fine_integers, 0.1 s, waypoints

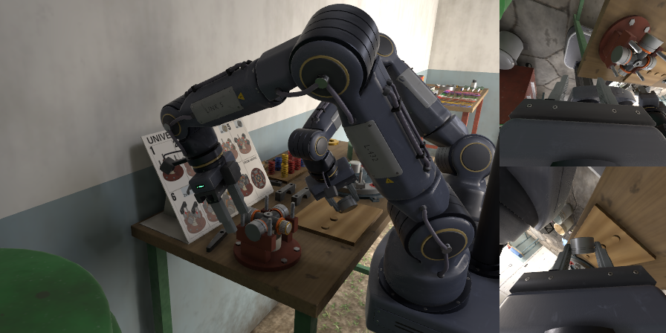R 293 -36 963, -23 -59 -78, 71 44 -54, 44. L 392 296 1025, -31 -25 -92, 26 -95 17, 54. Base. Camera -25 840 1375, 54 -77 -34, -82 -58 1
29289,-3595,96281,12653,26222,-10278,4421,39167,29585,102471,28570,3369,-5076,5445,0,0,0

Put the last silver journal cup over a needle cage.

29428,158,96733,10827,29298,-9222,3437,39167,29549,102476,28581,3372,-5080,5445,62,42,-2
